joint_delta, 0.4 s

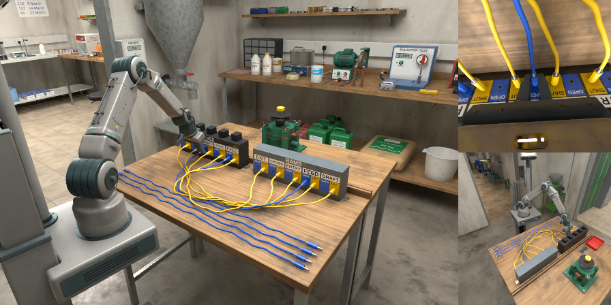R joints -36 44 -11 96 -6 14 26, 648 269 54, 47 7 -88, -15 99 0, 12. Torso joints 492. Base. Camera -186 -860 664, 61 68 -41, 73 -68 -4

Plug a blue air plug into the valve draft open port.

R518516514463502519490488 B500500500
